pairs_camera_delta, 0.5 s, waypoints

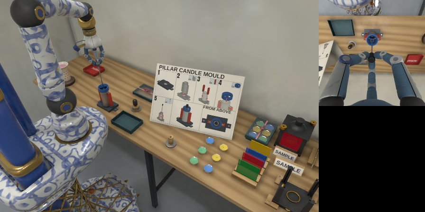R -309 -217 1211, 6 77 64, -38 -57 73, 13, tips 0 -15 146, 12 7 146, -12 7 146. Base. Camera 885, -5 -76 -65

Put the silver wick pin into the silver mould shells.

position x=+3 y=+48 z=+40 rotation rx=+0.1 ry=+0.0 rz=+0.0 grip=-13 thumb thumb_x=+0 thumb_y=+8 thumb_z=-3 index index_x=-11 index_y=-7 index_z=-6 middle middle_x=+11 middle_y=-7 middle_z=-6 | base forward=+0 left=+0 turn_left=+0.0
